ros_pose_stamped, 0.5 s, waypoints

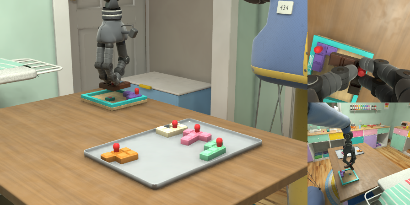R 649 -314 100, -1 -1 -100, 96 29 -2, 1, tips 0 -13 176, 15 10 178, -15 11 178. Camera 1444 831 408, -62 -74 -27, -77 64 -1
pose: {position: {x: 0.6487, y: -0.3142, z: 0.0996}, orientation: {x: -0.596, y: -0.803, z: 0.009, w: 0.001}}
gripper: {position: 0.0014}
thumb: {thumb_x: 0.0000, thumb_y: -0.0134, thumb_z: 0.1763}
index: {index_x: 0.0152, index_y: 0.0101, index_z: 0.1776}
middle: {middle_x: -0.0152, middle_y: 0.0109, middle_z: 0.1783}

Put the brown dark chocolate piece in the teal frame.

pose: {position: {x: 0.6465, y: -0.3209, z: 0.0717}, orientation: {x: -0.612, y: -0.790, z: 0.014, w: 0.001}}
gripper: {position: 0.0000}
thumb: {thumb_x: 0.0000, thumb_y: -0.0112, thumb_z: 0.1756}
index: {index_x: 0.0152, index_y: 0.0087, index_z: 0.1771}
middle: {middle_x: -0.0152, middle_y: 0.0083, middle_z: 0.1768}
